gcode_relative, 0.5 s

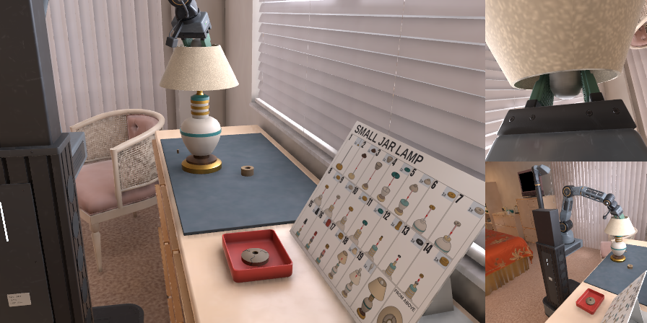R 242 -448 395, 50 -28 -82, 48 87 0, 44. Base. Camera -1107 -350 498, 93 -16 -33, -17 -99 0

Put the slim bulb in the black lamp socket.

G91 G1 X-0.9 Y-0.5 Z-0.4 A0.2 B0.0 C-38.1 S39.6
